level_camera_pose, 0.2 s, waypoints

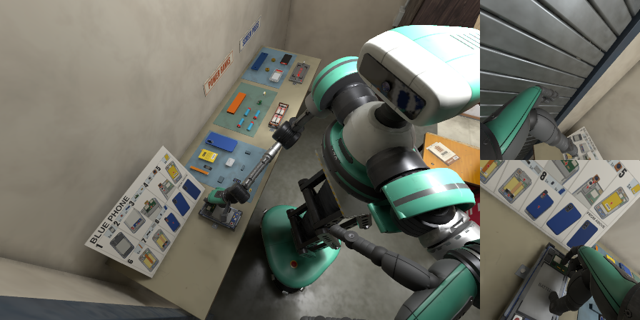R -115 969 389, 1 100 -4, -91 2 41, 40, tips 15 9 116, 15 83 114, 6 44 74, -10 40 66, -21 39 60. L 99 313 39, -82 40 42, 47 4 88, 96, tips 15 12 123, 21 -106 124, 4 -106 125, -13 -107 122, -28 -104 102. Base. Camera 1000, -2 83 55, 100 2 0
R471742347501600496409502541040t500500500i500500500m500500500r500500500l500500500 L525578260418540542547504588096t500500500i500500500m500500500r500500500l500500500 B500500500

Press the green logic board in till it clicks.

R473747347507600496409508541034t501506491i501494495r500500499l500500499 L524578259419540542547503588096
